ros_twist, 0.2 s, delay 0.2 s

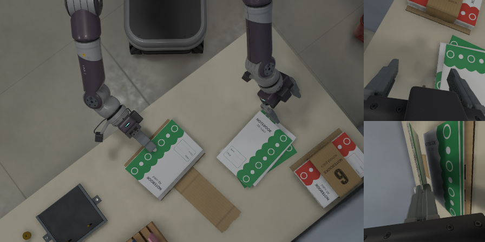R 747 -28 75, 66 67 -35, -24 -25 -94, 2. L 630 389 71, 42 48 -77, 75 -67 -1, 94. Base. Camera 812 63 1362, -11 0 -99, 2 100 0

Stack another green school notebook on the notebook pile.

right_twist: {linear: {x: 0.010, y: 0.003, z: -0.030}, angular: {x: 0.00, y: 0.00, z: 0.00}}
right_gripper: {position: 0.000}
left_twist: {linear: {x: 0.197, y: -0.146, z: -0.029}, angular: {x: -0.04, y: 0.02, z: -0.54}}
left_gripper: {position: 0.094}
cmd_vel: {linear: {x: 0.000, y: 0.000}, angular: {z: 0.00}}
